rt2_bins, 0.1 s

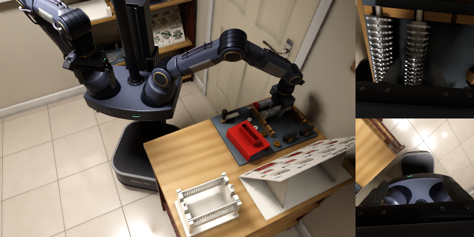R 308 18 368, 0 0 -100, 0 -100 0, 110. L 32 720 48, 0 0 -100, 84 55 0, 52. Base. Camera 875 444 969, -60 -15 -79, -21 98 -3

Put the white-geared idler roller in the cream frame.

0 128 128 128 128 128 128 0 128 129 128 128 128 128 226 128 128 128
